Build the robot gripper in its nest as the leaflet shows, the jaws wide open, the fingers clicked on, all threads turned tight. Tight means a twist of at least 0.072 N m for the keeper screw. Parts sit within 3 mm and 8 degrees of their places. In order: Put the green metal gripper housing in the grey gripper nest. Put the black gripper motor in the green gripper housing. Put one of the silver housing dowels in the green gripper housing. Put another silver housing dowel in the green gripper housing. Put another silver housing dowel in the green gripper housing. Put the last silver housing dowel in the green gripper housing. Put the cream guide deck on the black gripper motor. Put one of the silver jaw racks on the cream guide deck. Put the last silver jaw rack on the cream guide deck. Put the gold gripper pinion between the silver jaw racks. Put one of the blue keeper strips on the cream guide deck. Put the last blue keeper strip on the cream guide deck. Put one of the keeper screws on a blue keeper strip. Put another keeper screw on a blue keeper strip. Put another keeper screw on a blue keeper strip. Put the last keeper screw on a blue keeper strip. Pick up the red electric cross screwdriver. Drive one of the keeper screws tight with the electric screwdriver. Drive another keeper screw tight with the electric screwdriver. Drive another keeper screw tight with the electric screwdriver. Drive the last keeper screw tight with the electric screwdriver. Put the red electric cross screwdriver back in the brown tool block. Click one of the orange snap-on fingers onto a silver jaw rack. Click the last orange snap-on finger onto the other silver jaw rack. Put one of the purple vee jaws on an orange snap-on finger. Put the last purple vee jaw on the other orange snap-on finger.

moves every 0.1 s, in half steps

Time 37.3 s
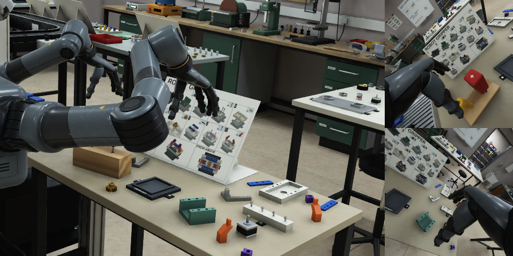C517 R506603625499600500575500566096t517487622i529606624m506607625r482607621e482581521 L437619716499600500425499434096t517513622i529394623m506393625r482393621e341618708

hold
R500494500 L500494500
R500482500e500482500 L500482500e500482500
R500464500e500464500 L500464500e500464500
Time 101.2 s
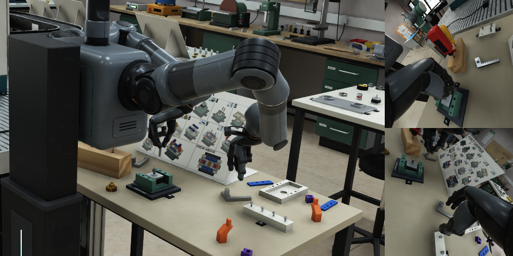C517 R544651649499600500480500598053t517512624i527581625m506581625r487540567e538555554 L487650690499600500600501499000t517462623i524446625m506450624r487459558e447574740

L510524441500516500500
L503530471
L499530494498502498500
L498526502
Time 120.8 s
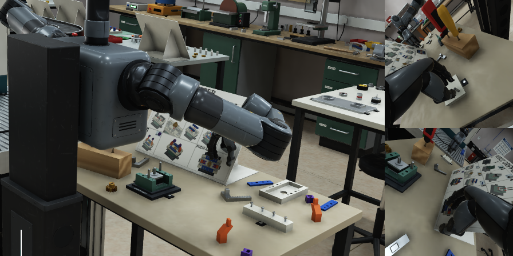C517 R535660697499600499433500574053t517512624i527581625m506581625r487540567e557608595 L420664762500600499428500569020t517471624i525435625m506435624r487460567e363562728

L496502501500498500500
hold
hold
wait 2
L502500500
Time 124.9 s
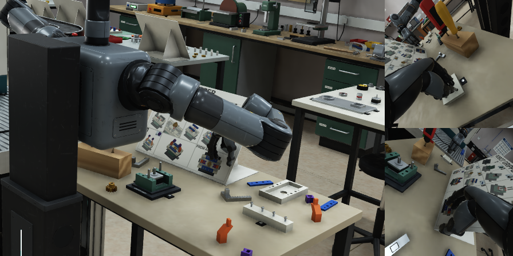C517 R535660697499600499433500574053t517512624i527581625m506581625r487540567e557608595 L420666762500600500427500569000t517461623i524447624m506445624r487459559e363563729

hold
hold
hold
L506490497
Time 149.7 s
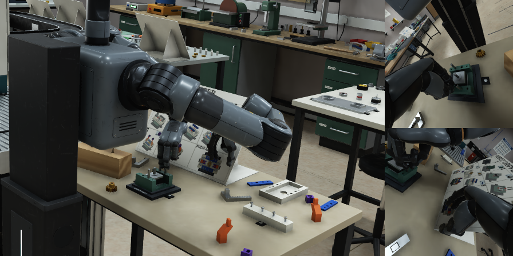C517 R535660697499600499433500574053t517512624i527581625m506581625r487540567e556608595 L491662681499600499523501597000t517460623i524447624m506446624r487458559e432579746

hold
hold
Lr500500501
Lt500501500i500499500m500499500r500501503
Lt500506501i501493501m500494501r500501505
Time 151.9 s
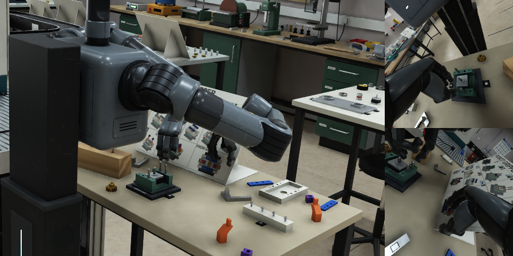C517 R535660697499600499433500574053t517512624i527581625m506581625r487540567e557608595 L490653682499600499523501597020t517471624i525435625m506435625r487459567e430574746

L461476556
L448484572e425478510
L442490584
L439496586
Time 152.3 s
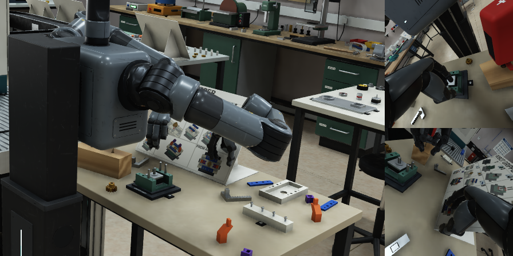C517 R535660697499600499433500574053t517512624i527581625m506581625r487540567e556608595 L480650696500600499523501597021t517472624i525435625m506435625r487459567e414570749

L439500586
L439502586e425486491
L439504588e433486488
L439506588e439492487
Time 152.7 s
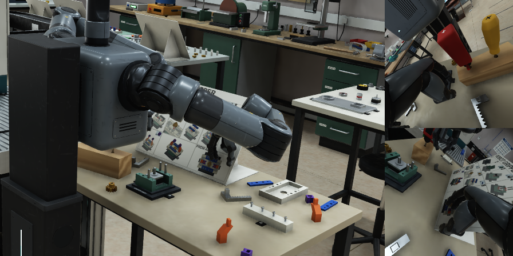C517 R535660697499600499433500574053t517512624i527581625m506581625r487540567e557609595 L467650715500600499523501597021t517472624i525435625m506435625r487459567e397568747

L439508586e445492486
L439510586
L439510588
L439510586
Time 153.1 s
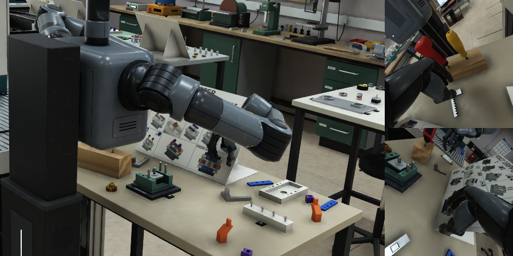C517 R535660697499600499433500574053t517512624i527581625m506581625r487540567e556608595 L454652733500600499523501597021t517472624i525435625m506435625r487459567e386567744

L440512586
L440514586
L440516586
L440518586e493502497
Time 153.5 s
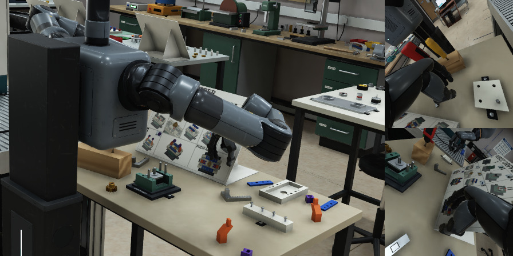C517 R535660697499600499433500574053t517512624i527581625m506581625r487540567e556608595 L440654752500600499523501597021t517472624i525435625m506435625r487459567e381568742

L442522582e500502500
L448528572
L458534560
L473532540
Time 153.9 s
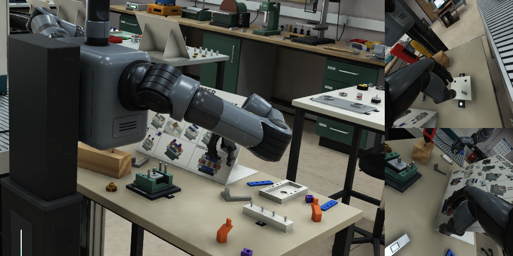C517 R535660697499600499433500574053t517512624i527581625m506581625r487540567e557608595 L429660768500600499523502597021t517472624i525435625m506435625r487459567e382570743

L487526519
L497514505
hold
hold
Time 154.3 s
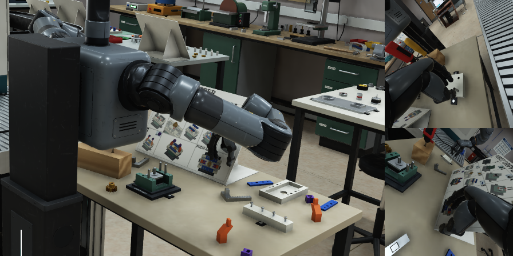C517 R535660697499600499433500574053t517512624i527581625m506581625r487540567e557608595 L427664770499600499523501597021t517472624i525435625m506435625r487459567e383572743

hold
L500506500
L500514500
L500520500
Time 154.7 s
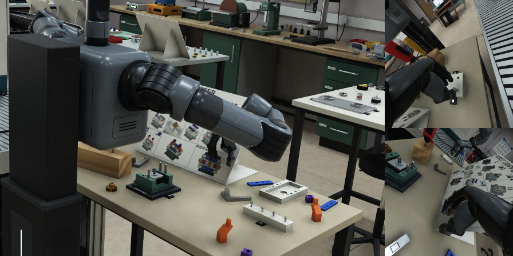C517 R535660697499600499433500574053t517512624i527581625m506581625r487540567e557608595 L427665770499600499523501597021t517472624i525435625m506435625r487459567e383572744

L500522500
L500522500
L500516500
L500510500
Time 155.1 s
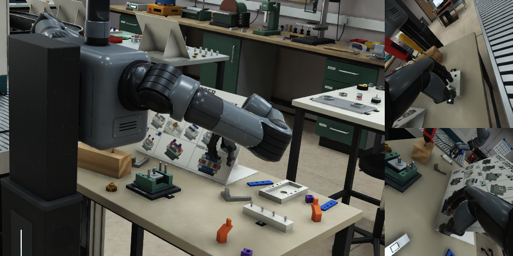C517 R535660697499600499433500574053t517512624i527581625m506581625r487540567e557608595 L427670770499600499523501597021t517472624i525435625m506435625r487459567e385574744

hold
hold
hold
L500500500t500494500i499505500m500505500
hold
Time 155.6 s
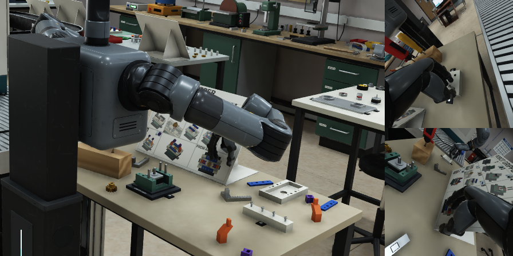C517 R535660697499600499433500574053t517512624i527581625m506581625r487540567e557608595 L427670770499600499523501597016t517470624i525437625m506437625r487459567e385574744

Li499506500m500506500
Lt500495500i499506500m500506500
Lt500495500i499506500m500506500
Lt500495500i499506500m500506500
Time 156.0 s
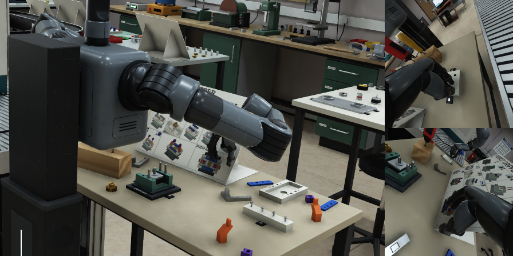C517 R535660697499600499433500574053t517512624i527581625m506581625r487540567e556608595 L427670770499600499523501597003t517463624i524444625m506444625r487459567e385575744

Lt500495500i499506500m500506500
Lt500499499i500502499m500501499
Lt500495498i500503498m500502498r500500499
Lt501493498i500503498m500502498r500500497
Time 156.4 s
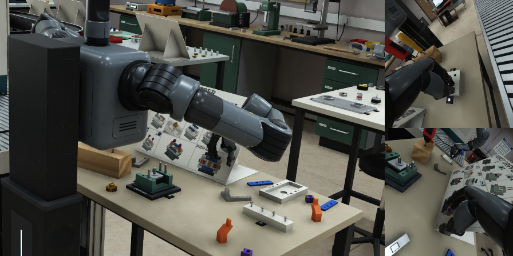C517 R535660697499600499433500574053t517512624i527581625m506581625r487540567e556608595 L427670770499600499523501597000t517462623i524447625m506446624r487459566e385575744

L500498500t500494498
L500494500t500496499r500500497
L500490500r500500497
L500488498i500502499r500500497
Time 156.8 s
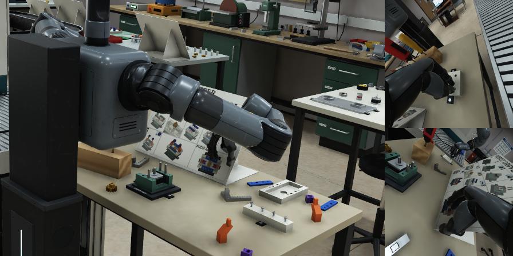C517 R535660697499600499433500574053t517512624i527581625m506581625r487540567e556608595 L427669770499600499523501597000t517461623i524447625m506446625r487459562e384574744

L500486498
L500484500
L500486500t501496499r500499499
L500486500
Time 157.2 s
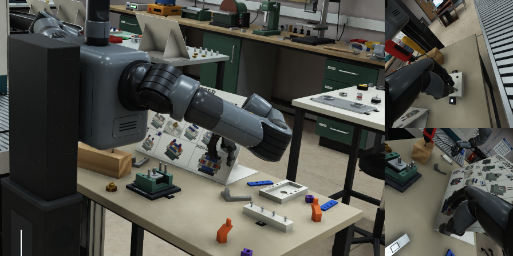C517 R535660697499600499433500574053t517512624i527581625m506581625r487540567e556608595 L427666770499600499523501597000t517461623i524447624m506446625r487459561e383573744

L500490500t501495499r500499499
L500494500
hold
hold
hold
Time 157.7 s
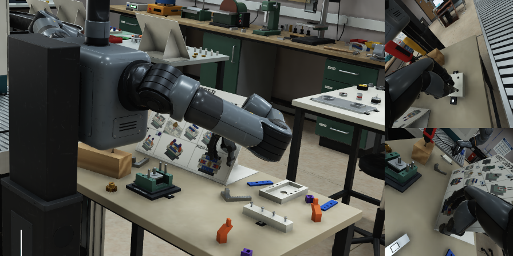C517 R535660697499600499433500574053t517512624i527581625m506581625r487540567e556608595 L427665770499600499523501597000t517461624i524447624m506446625r487458560e383572743

L507496495500502500500
L518490487
L537486471500506500500
L555482455500510500500e517490505
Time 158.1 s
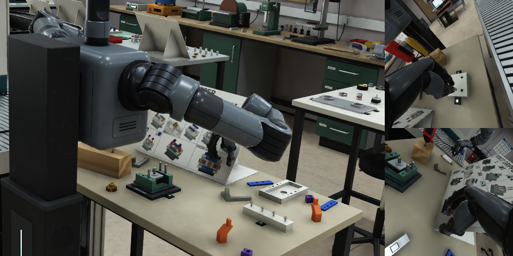C517 R535660697499600499433500574053t517512624i527581625m506581625r487540567e557608595 L431663767499600499525501597000t517461624i524447624m506446625r487458560e384572744

L567482443500512500500e524490508
L574482436500512500500e528494509
L573484430500512498500
L570484424498512498500
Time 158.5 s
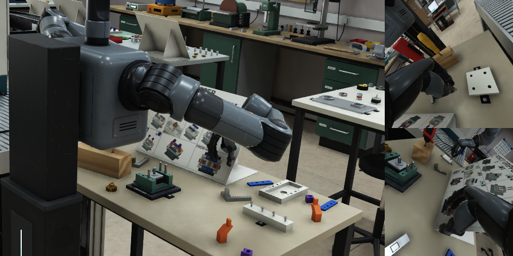C517 R535660697499600499433500574053t517512624i527581625m506581625r487540567e556608595 L445660756499600500533501594000t517461624i524447624m506446625r487458560e389570745

L565484421498514500500
L560484418500514500500
L556484415500514500500e538494507
L551484413500514500500t500495498i500503499m500503499r500500499
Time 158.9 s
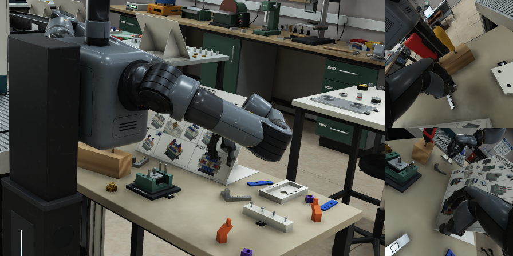C517 R535660697499600499433500574053t517512624i527581625m506581625r487540567e557608595 L459657739499600499542501591000t517461624i524447624m506446625r487458560e397571747

L547486410498514500500
L544486407498514498500
L537486404498514498500e545500504
L531486403500514498500e549494501
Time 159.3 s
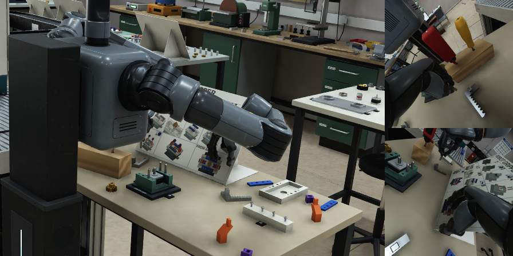C517 R535660697499600499433500574053t517512624i527581625m506581625r487540567e557608595 L469653716499600499553501585000t517461623i524447624m506446625r487458559e408571749

L526488400500512500500i500503499
L522488400498512500500t501494498r500500499
L516488399498514500500
L510490399500514498500e563502490
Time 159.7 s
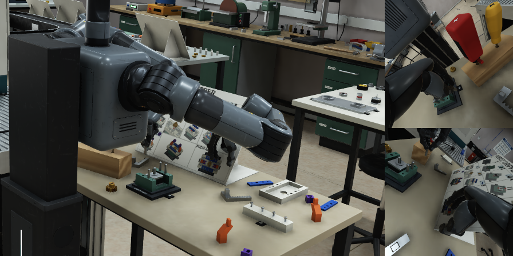C517 R535660697499600499433500574053t517512624i527581625m506581625r487540567e557609595 L474650695499600499561501579000t517460623i524447624m506446625r487458558e420572748

L506490397500512498500e563500489
L502496402498512500500e563504487
L501510425498510500500
L498526454
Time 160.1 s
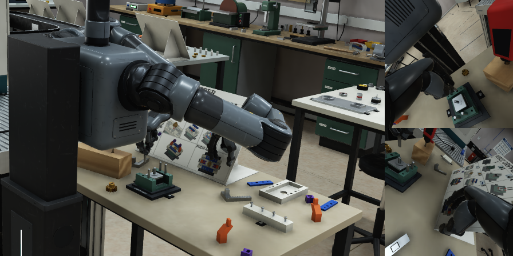C517 R535659697499600499433500574053t517512624i527581625m506581625r487540567e557608595 L475649676499600500568501573000t517460623i524447624m506446625r487458558e434573745

L498532480498502498500
L499530496
L500524502
L500518500
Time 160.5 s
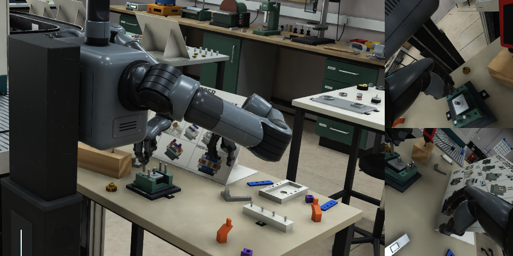C517 R535660697499600499433500574053t517512624i527581625m506581625r487540567e557608595 L475656672499600499569502572000t517460623i524447624m506446625r487458558e437577744

hold
hold
hold
L500502498
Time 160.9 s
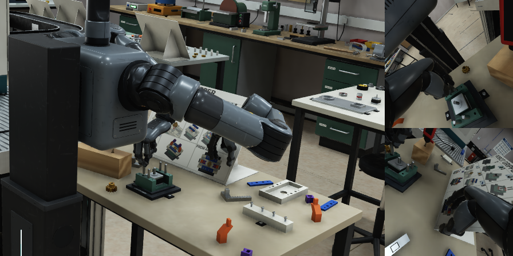C517 R535660697499600499433500574053t517512624i527581625m506581625r487540567e557608595 L475657672499600499569501573000t517460623i524447624m506446625r487458558e437578744

hold
L500504498
L500504498
L498506500
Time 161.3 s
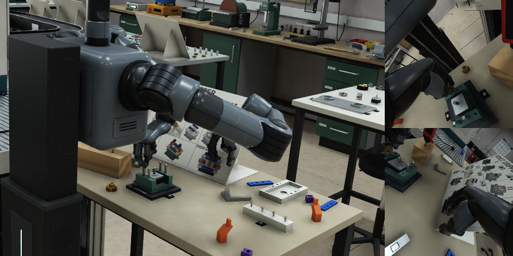C517 R535660697499600499433500574053t517512624i527581625m506581625r487540567e557608595 L475658672499600499569501572000t517460623i524447624m506446625r487458558e437578744

L498506500
hold
hold
L500500500
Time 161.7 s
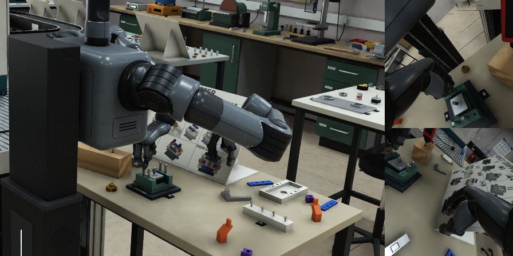C517 R535660697499600499433500574053t517512624i527581625m506581625r487540567e557608595 L475659672499600499569501572000t517460623i524447624m506446625r487458558e437579744

hold
hold
L500506500
L502510500
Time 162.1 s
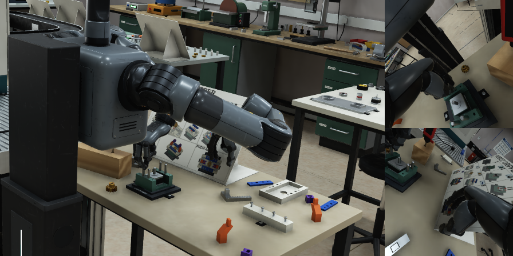C517 R535660697499600499433500574053t517512624i527581625m506581625r487540567e557608595 L475660672499600499569502572000t517460623i524447624m506446625r487458558e437579744

hold
L500502502
hold
hold
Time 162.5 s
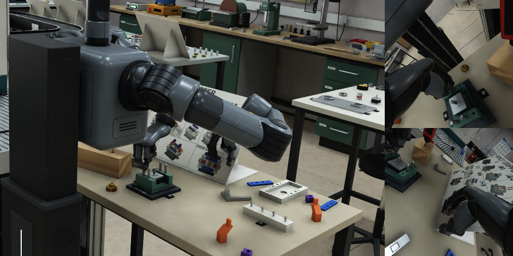C517 R535660697499600499433500574053t517512624i527581625m506581625r487540567e557608595 L475661672499600499569502572000t517460623i524447624m506446625r487458558e437579744

hold
Lt500496499i500502500m500502499
Lt500502500i500497500m500497499r500501503
Lt500508500i501491500m500492499r500501505
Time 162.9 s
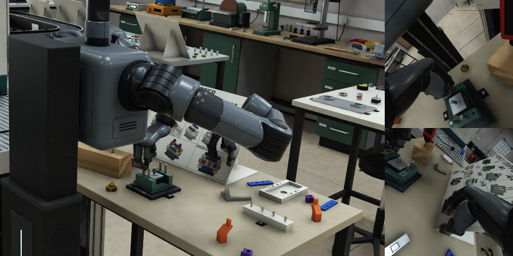C517 R535660697499600499433500574053t517512624i527581625m506581625r487540567e557608595 L475661672499600499569502572000t517461623i524446625m506445624r487459560e437579744

Lt500510501i501488501m500490500r500501506
Lt500509500i501490500m500491500r500500506
Lt500505500i500496500m500496501r500500504
hold
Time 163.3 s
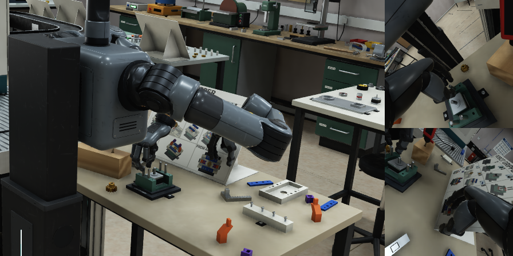C517 R535660697499600499433500574053t517512624i527581625m506581625r487540567e557608595 L475661672499600499569501572019t517471623i525435625m506435625r487459566e437579744

Li500501500
L500496498
L500490498
L500478500e500484500
L500466500e496476501
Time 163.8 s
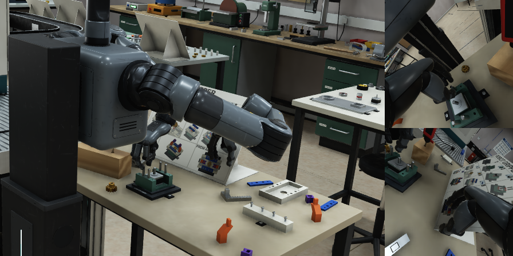C517 R535660697499600499433500574053t517512624i527581625m506581625r487540567e556608595 L475659672499600499569501572019t517471623i525436625m506436625r487459567e437578744

L500470500
L498486500
L500496500
hold
hold
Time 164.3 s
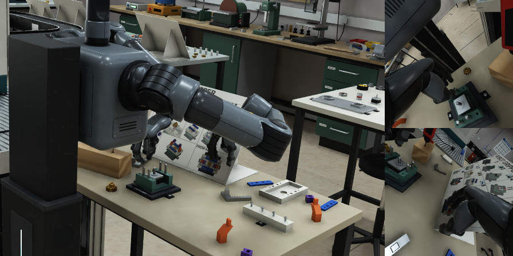C517 R535660697499600499433500574053t517512624i527581625m506581625r487540567e557608595 L475654672499600499569501572019t517471623i525436625m506436625r487459567e437576744

R504496491t500495500i501506500m500506500 L501488504500496500500
R511494482t500489500i501511500m500511500 L502476510500490500500
R524494463t500484500i501516500m500516500 L507476525500476500500
R539498446500498500500t500482499i501514500m500517499 L511484539500462500500
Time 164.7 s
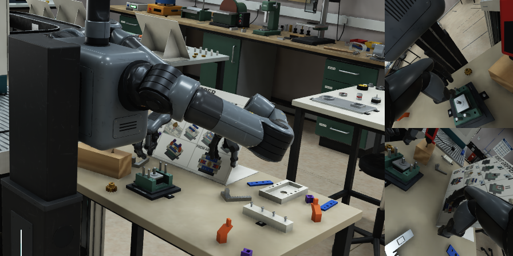C517 R538659693499600499433500574073t517503624i528592625m506591625r487540567e557607591 L476651675499600499562501578019t517471623i525436625m506436625r487459567e432574746

R554506437500496500500t500484498i501511499m500516499 L515494550500450500500e439482513
R567510435500496500500i501507499 L516504556500444500500e433488512
R579514443500496500500i501506499m500505500 L519510558500442500500e435496510
R588514458500496500500 L519514558500442500500e442496504
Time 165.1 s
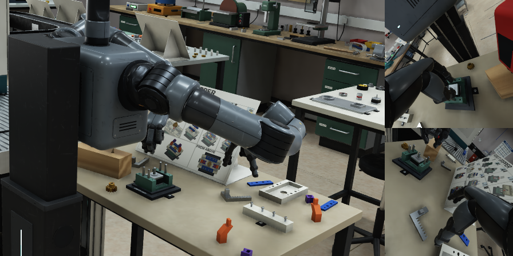C517 R552660680499600500431499572096t517487622i529604624m506607624r487540567e555604580 L480651686499600499526501596019t517471623i525436625m506436625r487459567e418571748

R592516479500494500500 L519518560502444500500
R595516499 L517520560502444500500
R593518518498496500500 L517522560500442500500
R589518529498496500500 L517526558500442500500
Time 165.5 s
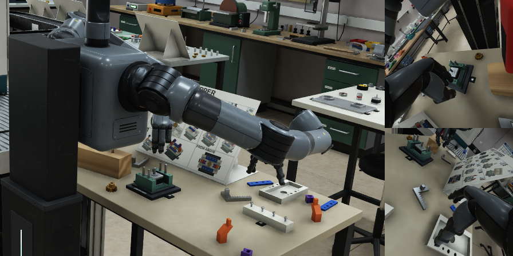C517 R572664678498600500428499570096t517487622i529606623m506607624r487540567e556607587 L483655699499600499483500599019t517471623i525436625m506436625r487459567e407571749

R576518537500496498500 L517528558500444500500e467496498
R562518538 L516534556500444500500
R542514529 L516540552502448498500
R523512516 L514546544502456498500
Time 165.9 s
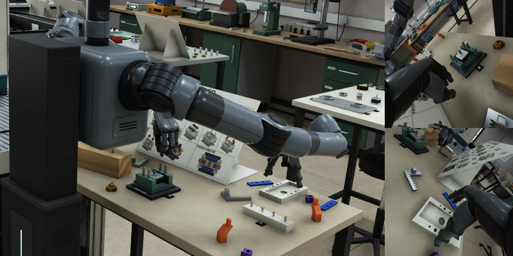C517 R585667685498600500427499568096t517487622i529606623m506607624r487540567e557608603 L487661709499600499449500586019t517471623i525436625m506436625r487459567e401572748

R509506506500500498500 L509542527500472500500
L504532511500486500500
L502516502
L500506500
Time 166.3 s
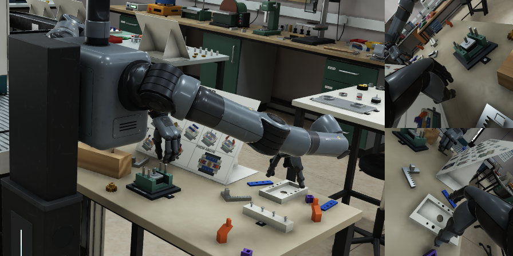C517 R587668686499600500427499568096t517487622i529606623m506607624r487540567e557608605 L488669715499600499433500575019t517471623i525436625m506436625r487459567e402574749

R498500500
hold
R500502500
R500508500
